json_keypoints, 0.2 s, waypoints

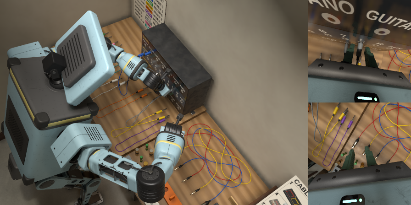R 474 -306 175, 26 27 -93, 70 -71 -1, 30. L 631 -57 136, 56 -1 -83, -1 -100 0, 30. Base. Camera -11 -792 1519, 32 43 -84, 84 -53 5
{"right": {"points": [442.8, -338.4, 286.0, 456.2, -288.0, 175.1, 491.2, -323.3, 174.4]}, "left": {"points": [563.2, -55.7, 234.8, 630.5, -81.5, 135.6, 630.9, -31.8, 135.5]}, "base": [0.0, 0.0, 0.000]}

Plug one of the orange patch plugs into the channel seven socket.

{"left": {"points": [559.9, -55.6, 238.8, 627.8, -81.3, 140.1, 628.3, -31.6, 140.0]}, "base": [0.2, -0.1, 0.000]}
